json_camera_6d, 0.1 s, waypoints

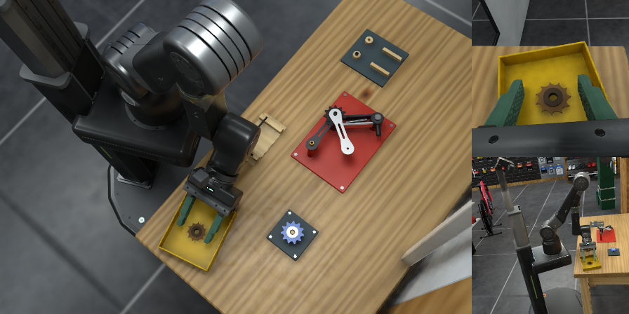R -85 152 1100, -40 85 33, -83 -49 26, 60. Camera 1109, -9 -34 -94
{"arm": {"position": [-0.085, 0.152, 1.100], "rotation": [-0.382, 0.175, -0.907, -0.833, -0.491, 0.256], "gripper": 0.060}}

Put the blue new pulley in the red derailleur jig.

{"arm": {"position": [-0.081, 0.147, 1.085], "rotation": [-0.359, 0.211, -0.909, -0.864, -0.445, 0.238], "gripper": 0.060}}
